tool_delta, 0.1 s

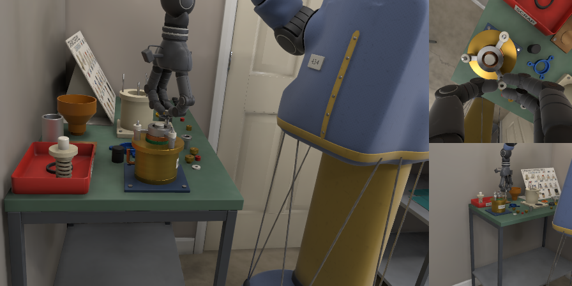R -82 245 876, 1 100 0, -68 0 73, 6, tips 0 -16 158, 15 13 159, -15 13 160. Camera 400, 4 33 94, 99 -13 0

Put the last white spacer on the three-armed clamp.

R500498503500500500498t500501499i500500499m500499499
